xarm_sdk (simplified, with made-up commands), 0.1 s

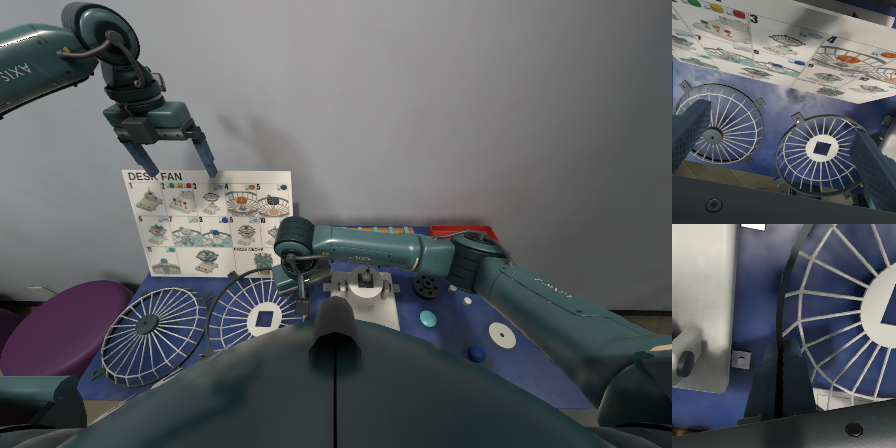R 340 68 884, 0 0 -100, -37 93 0, 2. L 490 309 1126, -1 1 -100, -1 -100 -1, 110. Base. Head 0 48. Camera 108 0 1388, 67 0 -74, 0 -100 0
right.set_servo_cartesian([340.0, 67.6, 883.7, -180.0, -0.1, -158.2])
right.set_gripper_position(17)
left.set_servo_cartesian([490.4, 309.1, 1126.4, -179.7, 0.7, -0.4])
left.set_gripper_position(850)
base.move(0.0, 0.0, 0.0)
head.move(-0.1, 48.1)

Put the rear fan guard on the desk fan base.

right.set_servo_cartesian([351.7, 36.3, 936.7, -180.1, -0.2, -158.3])
right.set_gripper_position(0)
left.set_servo_cartesian([490.3, 308.8, 1126.5, -179.6, 0.7, -0.4])
base.move(0.1, 0.1, 0.0)
